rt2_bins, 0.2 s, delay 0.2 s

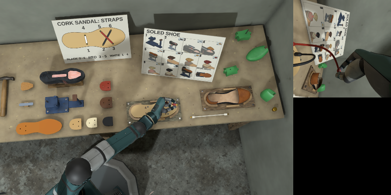R 45 -681 180, -46 -74 -49, 61 -66 43, 1, tips 15 35 124, 16 56 125, 6 45 63. Base. Camera -115 -347 1482, 21 -19 -96, -67 -75 0

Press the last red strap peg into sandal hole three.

0 123 128 122 130 103 120 255 128 128 128 128 128 128 128 128 128 128 128 128
